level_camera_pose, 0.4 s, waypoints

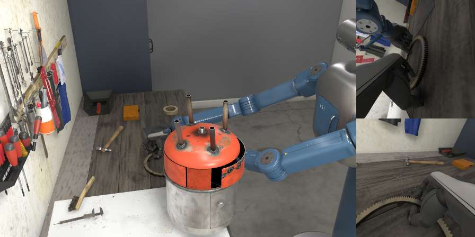R -201 1222 1790, -31 89 -32, -77 -3 64, 23, tips 23 35 154, 24 98 157, 9 62 105, -14 57 94, -30 55 85. L -9 1217 1625, -42 84 -35, 77 11 -63, 24, tips 24 -35 154, 24 -98 156, 9 -62 105, -14 -57 94, -30 -55 85. Camera 1218, -1 47 88, 100 3 0
R450806698469589468423497564023t500500500i500500500m500500500r500500500l500500500 L498804656458584465577511437024t500500500i500500500m500500500r500500500l500500500

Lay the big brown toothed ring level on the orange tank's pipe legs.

R450806698469590468423497564022t501502501i500498500m500500499r499500500 L498805656459584465577511437022t501498501i500502500
